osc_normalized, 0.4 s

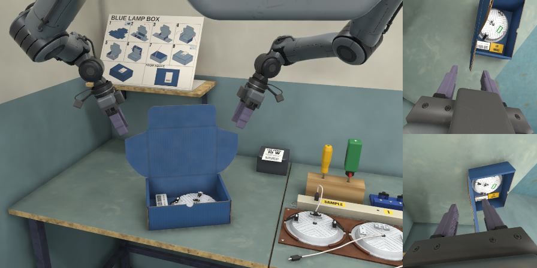R 526 -51 276, -3 42 -91, -100 -8 0, 50. L 497 334 273, 4 -38 -93, -100 -8 -1, 50. Base. Camera -646 167 687, 93 -7 -36, -7 -100 1

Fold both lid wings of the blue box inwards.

[-0.025, 0.095, -0.215, 0.000, 0.000, 0.000, 0.54, -0.006, -0.093, -0.221, 0.000, 0.000, 0.000, 0.52, 0.000, 0.000, 0.000]
